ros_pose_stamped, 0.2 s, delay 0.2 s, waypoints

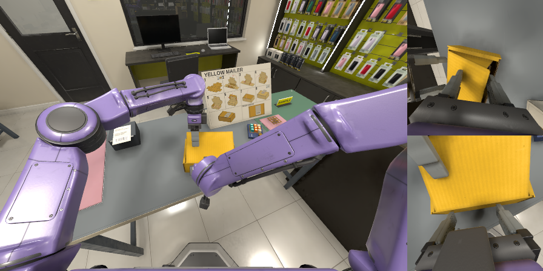R 405 -15 64, 57 2 -82, 2 -100 0, 94. L 519 32 106, -29 -1 -96, 96 1 -29, 55. Base. Head 0 46. Camera 130 0 532, 70 0 -72, 0 -100 0
right_pose: {position: {x: 0.4046, y: -0.0154, z: 0.0635}, orientation: {x: -0.954, y: -0.010, z: -0.299, w: 0.005}}
right_gripper: {position: 0.0936}
left_pose: {position: {x: 0.5188, y: 0.0321, z: 0.1065}, orientation: {x: -0.695, y: -0.705, z: 0.104, w: 0.101}}
left_gripper: {position: 0.0555}
base: {forward: 0.0000, left: 0.0000, turn_left: 0.000}
head: {pan: -0.002, tilt: 0.801}

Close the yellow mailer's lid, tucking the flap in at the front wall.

right_pose: {position: {x: 0.4049, y: -0.0155, z: 0.0634}, orientation: {x: -0.954, y: -0.013, z: -0.299, w: 0.002}}
left_pose: {position: {x: 0.5305, y: 0.0320, z: 0.0896}, orientation: {x: -0.701, y: -0.712, z: 0.020, w: 0.021}}
left_gripper: {position: 0.0740}
